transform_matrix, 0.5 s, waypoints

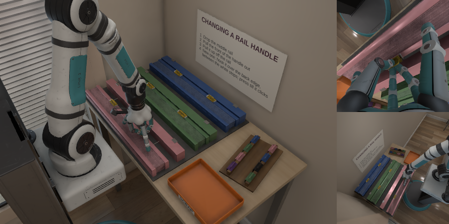R 356 126 24, 4 0 -100, 100 0 4, 0, tips 0 -6 145, 94 -30 143, 5 7 146, -6 7 146, -94 -31 144. Base. Camera -36 -654 942, 41 60 -68, 81 -58 -3
matrix: -0.004 0.999 0.036 0.356 1.000 0.004 0.003 0.126 0.003 0.036 -0.999 0.024; gripper: 0.000; thumb: 0.000 -0.006 0.145; index: 0.094 -0.030 0.143; middle: 0.005 0.007 0.146; ring: -0.006 0.007 0.146; little: -0.094 -0.031 0.144
base: 0.000 0.000 0.000

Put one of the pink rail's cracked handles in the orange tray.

matrix: -0.004 0.999 0.036 0.366 1.000 0.004 0.003 0.127 0.003 0.036 -0.999 0.038; gripper: 0.030; thumb: 0.000 0.024 0.119; index: 0.094 -0.030 0.144; middle: -0.013 -0.018 0.120; ring: 0.014 -0.018 0.120; little: -0.094 -0.030 0.144
